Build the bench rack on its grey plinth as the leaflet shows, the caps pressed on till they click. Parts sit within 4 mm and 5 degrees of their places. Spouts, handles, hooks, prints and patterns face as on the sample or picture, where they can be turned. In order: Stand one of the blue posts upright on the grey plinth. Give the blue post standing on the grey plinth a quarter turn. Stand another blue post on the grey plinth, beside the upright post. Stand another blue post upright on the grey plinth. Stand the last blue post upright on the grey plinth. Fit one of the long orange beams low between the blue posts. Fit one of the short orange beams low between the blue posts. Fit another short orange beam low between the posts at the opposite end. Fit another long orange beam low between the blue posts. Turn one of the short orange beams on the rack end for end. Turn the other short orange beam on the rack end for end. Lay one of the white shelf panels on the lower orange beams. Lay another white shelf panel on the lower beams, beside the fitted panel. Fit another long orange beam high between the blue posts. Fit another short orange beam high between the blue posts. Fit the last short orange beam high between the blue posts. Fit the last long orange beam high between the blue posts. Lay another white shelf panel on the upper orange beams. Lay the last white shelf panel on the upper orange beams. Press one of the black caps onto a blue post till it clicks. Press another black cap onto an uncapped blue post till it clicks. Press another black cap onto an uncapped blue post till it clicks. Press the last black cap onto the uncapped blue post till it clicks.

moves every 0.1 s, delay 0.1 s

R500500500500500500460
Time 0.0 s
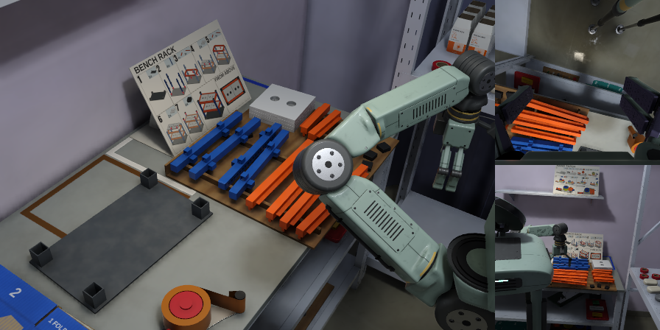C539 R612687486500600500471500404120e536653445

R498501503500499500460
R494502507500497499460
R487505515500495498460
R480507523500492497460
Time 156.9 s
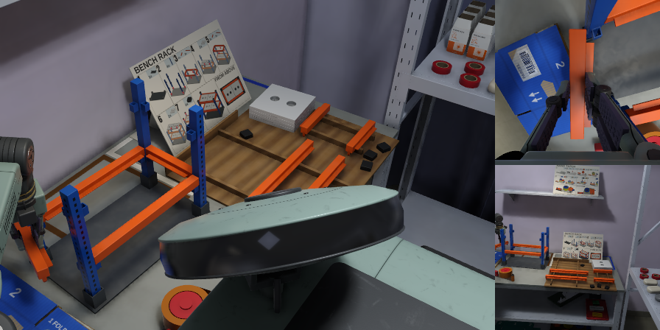C539 R388709450487599510581504559022e410665356

R502501502502488498500
R501500501501492499500
hold
hold
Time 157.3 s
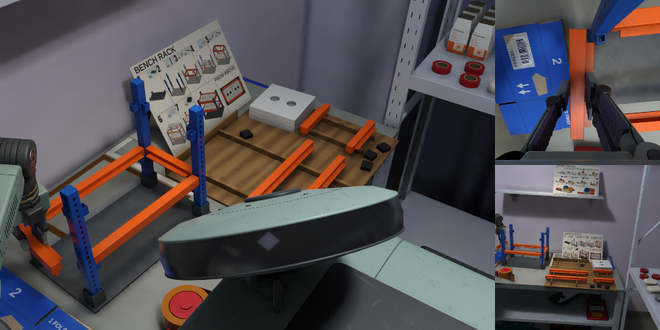C539 R389709451487599512567500574022e409667356

R500500500
hold
R501501501
R503502503501501500500
R506504507501502500500
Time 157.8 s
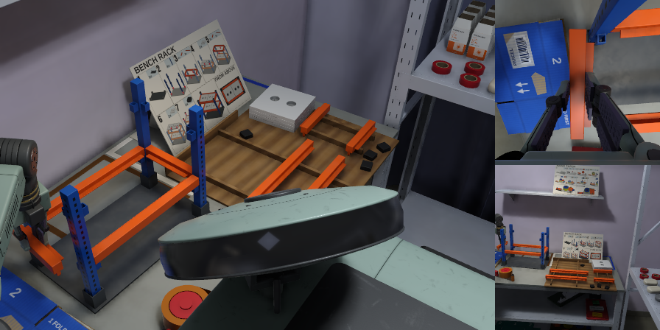C539 R390710451487598512567500574022e409667356

R508504510500504500500
R510503513500505500500
R508501512500505500500
R505500510
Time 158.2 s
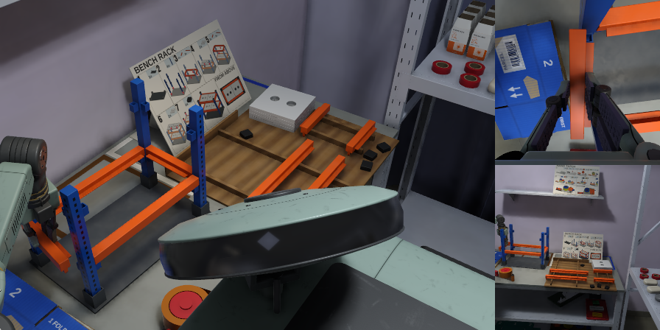C539 R393711456488598513571499570022e409668359

R503499508
R503499507500498500500
R503500506500494500500
R504500506500492500500
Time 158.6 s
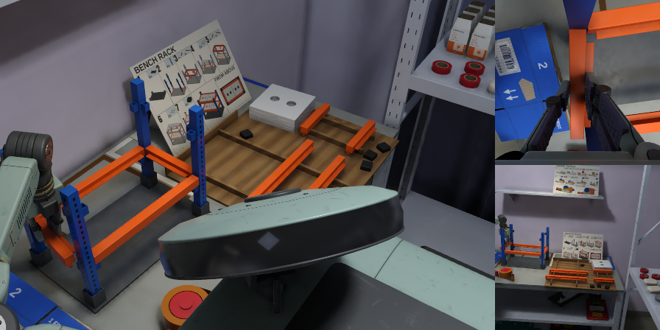C539 R395711459488598513571499571022e409668362

R504500505500493500500
R504501503500494500500
R503503502500495500500
R503505502500495500500
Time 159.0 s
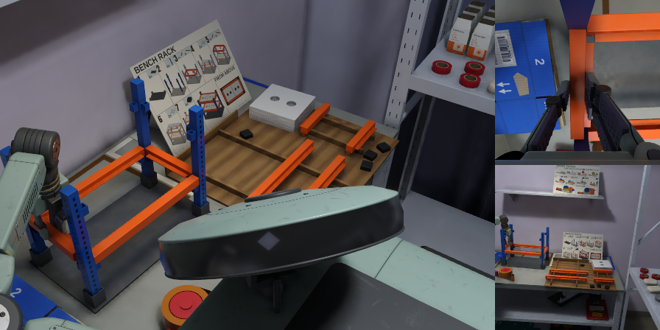C539 R396711461487598511563500578022e409666365

R502508501
R501510500
R500510500
R500508500
